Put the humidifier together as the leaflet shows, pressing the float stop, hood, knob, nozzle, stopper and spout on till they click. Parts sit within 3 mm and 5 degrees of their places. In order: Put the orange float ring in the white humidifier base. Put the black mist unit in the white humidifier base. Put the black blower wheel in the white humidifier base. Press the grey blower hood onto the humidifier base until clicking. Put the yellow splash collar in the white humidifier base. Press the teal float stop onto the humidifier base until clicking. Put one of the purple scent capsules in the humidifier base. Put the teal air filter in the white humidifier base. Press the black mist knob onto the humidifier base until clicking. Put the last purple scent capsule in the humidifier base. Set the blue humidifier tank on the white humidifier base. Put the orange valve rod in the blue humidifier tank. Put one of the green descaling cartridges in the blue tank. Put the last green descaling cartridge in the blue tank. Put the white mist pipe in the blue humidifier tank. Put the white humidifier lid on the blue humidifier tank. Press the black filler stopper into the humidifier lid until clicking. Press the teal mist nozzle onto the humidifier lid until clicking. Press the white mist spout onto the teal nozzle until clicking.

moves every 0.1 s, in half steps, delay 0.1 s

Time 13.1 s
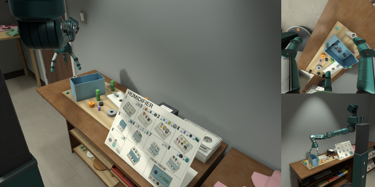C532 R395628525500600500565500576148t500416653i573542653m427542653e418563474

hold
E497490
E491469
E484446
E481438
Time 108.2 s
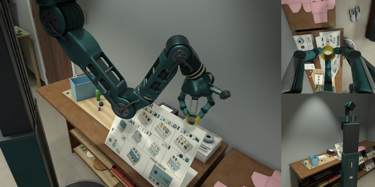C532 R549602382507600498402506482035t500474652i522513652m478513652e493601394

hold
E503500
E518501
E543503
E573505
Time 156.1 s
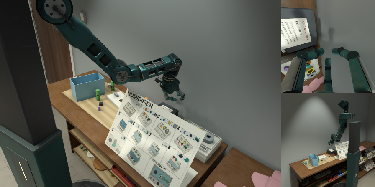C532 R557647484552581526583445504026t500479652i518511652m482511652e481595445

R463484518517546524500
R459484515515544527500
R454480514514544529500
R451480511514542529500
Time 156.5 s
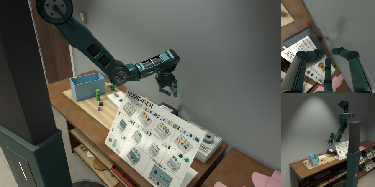C532 R549643488544587519587462469026t500479652i518511652m482511652e479597445

R448480508513540532500
R452482505510534528500
R459482503508526523500
R471488501506518515500
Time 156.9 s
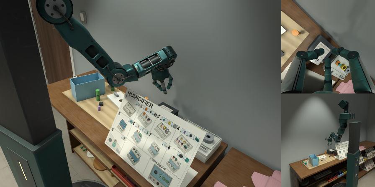C532 R538639490530594516581484443026t500479652i518511652m482511652e476599444

R487496499502508508500
hold
hold
B500500501
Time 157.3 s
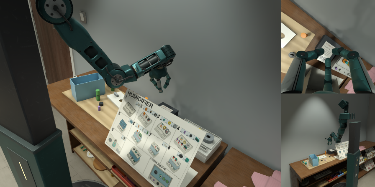C532 R535638489526595516578489439026t500479652i518511652m482511652e476599444

B500500504
B500500511
B500500519
B500500528
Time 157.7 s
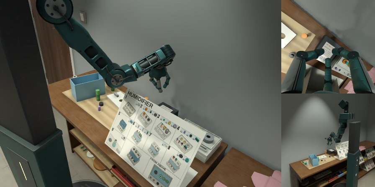C532 R534638492526595517580489440026t500479652i518511652m482511652e475599445

R499500502 B500500535
B500500542
B500500549
B500500555
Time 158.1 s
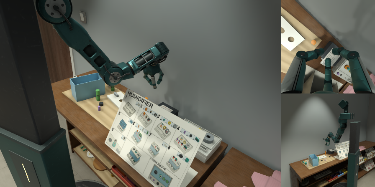C532 R522638506523595520587489451026t500479652i518511652m482511652e470599451

R498500500 B500500560
B500500566
B500500571
B500500575
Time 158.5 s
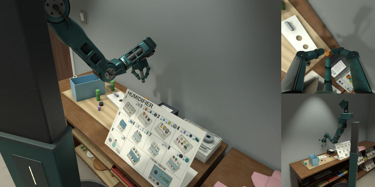C532 R504638521520595524594489466026t500479652i518511652m482511652e460599460

B500500578
R498498502 B500500581
B500500583
B500500585
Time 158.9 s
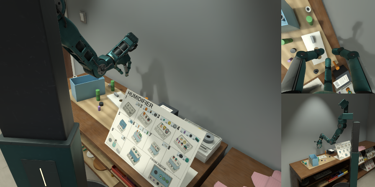C532 R474638537514595528599489489026t500479652i518511652m482511652e446599468

B500500585
B500500584
B500500583
B500500581
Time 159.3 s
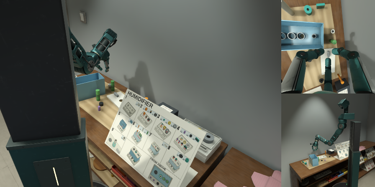C532 R440638546506595530598489514026t500479652i518511652m482511652e430599472

B500500579
B500500576
B500500571
R501500499 B500500566
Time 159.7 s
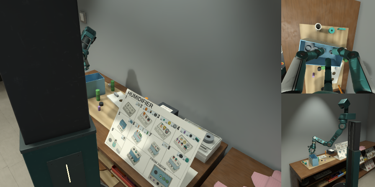C532 R407638547499595531592489537026t500479652i518511652m482511652e415599472

B500500561
R503500500 B500500556
B500500549
B500500543
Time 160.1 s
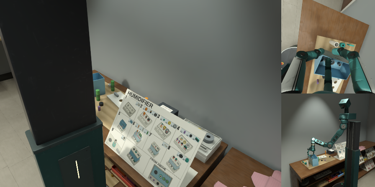C532 R383638542494595530584489553026t500479652i518511652m482511652e405599470

B500500535
B500500528
B500500520
R503500501 B500500512
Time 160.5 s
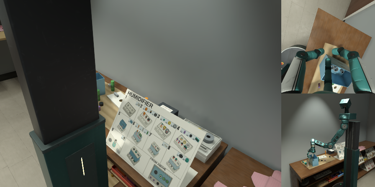C532 R370638537491595529579489561026t500479652i518511652m482511652e399599468

B501500505
B507500500
B518500499
B531500499
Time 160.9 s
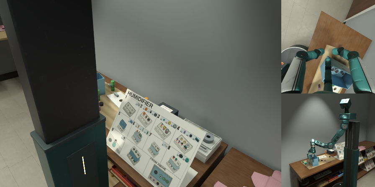C532 R367637538490595530578489562026t500479652i518511652m482511652e396599470

B543500500
B552500500
B559500500
B563500499
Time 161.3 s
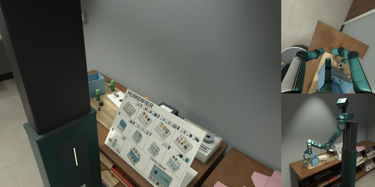C532 R353638551490595529578489562026t500479652i518511652m482511652e381599485

B565500499
B564500499
B561500500
B555500500
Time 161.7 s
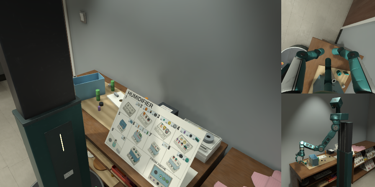C532 R333638570490595529578489562026t500479652i518511652m482511652e361599504

B547500500
B536500500
B524500500
B512500500
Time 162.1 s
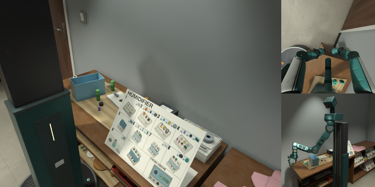C532 R319638584491595529578489562026t500479652i518511652m482511652e349599515

B503500496
B499500488
B499500476
R503500501 B500500464
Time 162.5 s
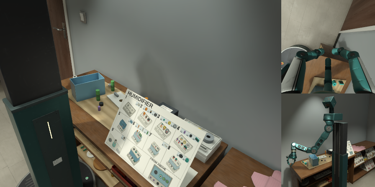C532 R321638585491595530579489560026t500479652i518511652m482511652e351599516

B500500454
R500502504 B500500445
B500500437
B500500430
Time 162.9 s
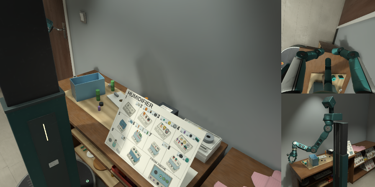C532 R341638592495595530587489548026t500479652i518511652m482511652e361599519

R503498497 B500500426
B500500423
B500500420
B500500420
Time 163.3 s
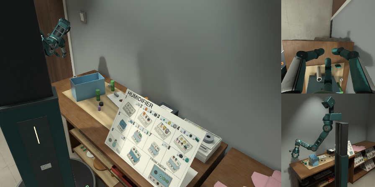C532 R373638595502595531596489527026t500479652i518511652m482511652e376599520

B500500422
B500500426
B500500431
B500500438
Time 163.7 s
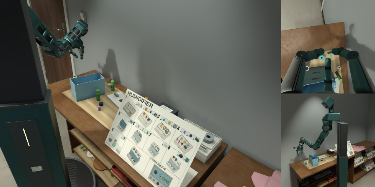C532 R405638591509595529599489505026t500479652i518511652m482511652e391599517

B500500445
R497500501 B500500454
B500500465
B500500476
